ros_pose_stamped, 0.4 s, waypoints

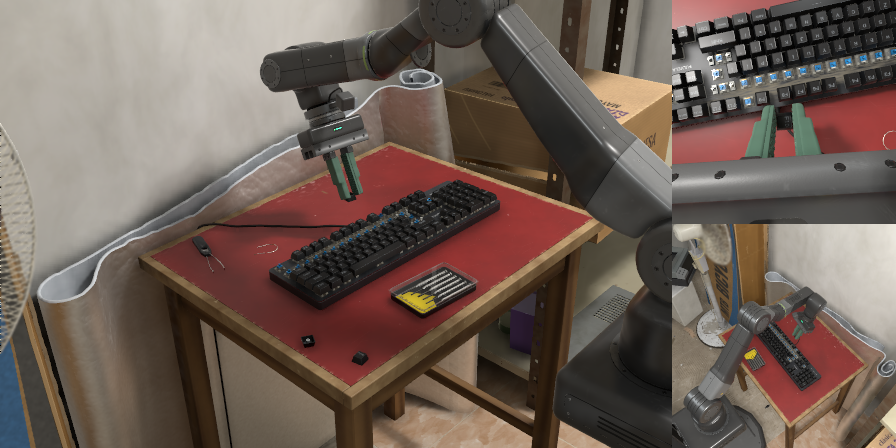R 624 56 82, -47 8 -88, 17 99 1, 16. Base. Camera -246 918 710, 63 -60 -49, -71 -71 -5
pose: {position: {x: 0.6245, y: 0.0563, z: 0.0820}, orientation: {x: -0.081, y: -0.966, z: -0.023, w: 0.244}}
gripper: {position: 0.0158}
base: {forward: 0.0000, left: 0.0000, turn_left: 0.000}

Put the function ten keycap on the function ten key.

pose: {position: {x: 0.6132, y: 0.0399, z: 0.0870}, orientation: {x: -0.337, y: -0.909, z: -0.090, w: 0.228}}
gripper: {position: 0.0129}
base: {forward: -0.0001, left: 0.0002, turn_left: 0.000}
